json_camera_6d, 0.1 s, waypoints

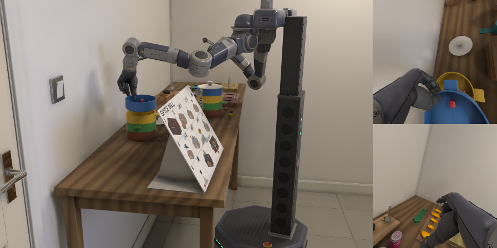R 131 -423 2643, -39 67 64, 7 -67 74, 72, tips 15 -13 123, 15 106 124, 7 44 74, -10 40 66, -22 39 60. L -239 -117 1834, 17 99 0, 48 -8 -88, 0, tips 15 -38 124, 23 -53 124, 6 -53 125, -10 -43 56, -22 -42 51. Base. Camera 596, 0 -96 -28
{"right": {"position": [0.131, -0.423, 2.643], "rotation": [-0.919, -0.334, -0.209, 0.073, -0.665, 0.743], "gripper": 0.072, "thumb": [0.015, -0.013, 0.123], "index": [0.015, 0.106, 0.124], "middle": [0.007, 0.044, 0.074], "ring": [-0.010, 0.040, 0.066], "little": [-0.022, 0.039, 0.060]}, "left": {"position": [-0.239, -0.117, 1.834], "rotation": [0.862, -0.150, 0.484, 0.477, -0.083, -0.875], "gripper": 0.000, "thumb": [0.015, -0.038, 0.124], "index": [0.023, -0.053, 0.124], "middle": [0.006, -0.053, 0.125], "ring": [-0.010, -0.043, 0.056], "little": [-0.022, -0.042, 0.051]}, "base": [0.000, 0.000, 0.000]}

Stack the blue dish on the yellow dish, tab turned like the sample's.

{"right": {"position": [0.132, -0.423, 2.643], "rotation": [-0.919, -0.334, -0.209, 0.073, -0.665, 0.743], "gripper": 0.072, "thumb": [0.016, -0.013, 0.123], "index": [0.016, 0.106, 0.124], "middle": [0.006, 0.044, 0.074], "ring": [-0.010, 0.041, 0.066], "little": [-0.021, 0.039, 0.060]}, "left": {"position": [-0.244, -0.128, 1.887], "rotation": [0.898, -0.138, 0.419, 0.407, -0.105, -0.907], "gripper": 0.000, "thumb": [0.015, -0.048, 0.120], "index": [0.022, -0.050, 0.124], "middle": [0.005, -0.047, 0.122], "ring": [-0.010, -0.043, 0.055], "little": [-0.022, -0.042, 0.051]}, "base": [0.000, -0.001, 0.000]}
